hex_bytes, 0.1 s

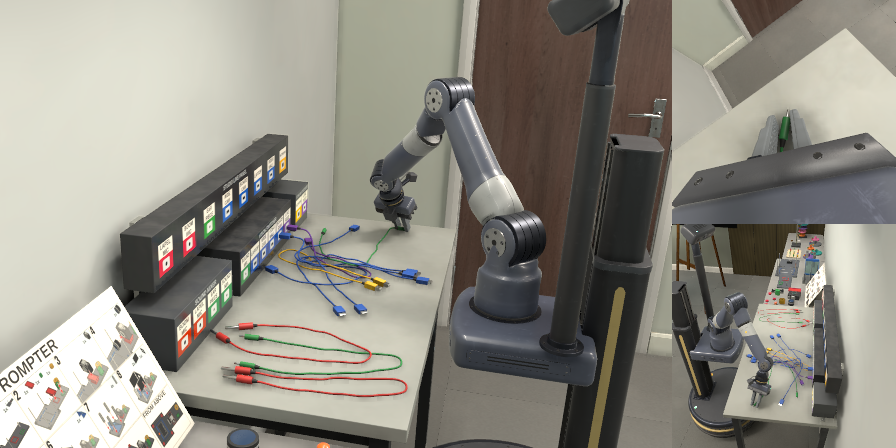R 219 742 2057, 31 82 48, 84 0 -54, 20. Base. Camera 758, 1 34 94, 100 -3 0

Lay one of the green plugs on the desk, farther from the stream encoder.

800800800800800800C9F800800800
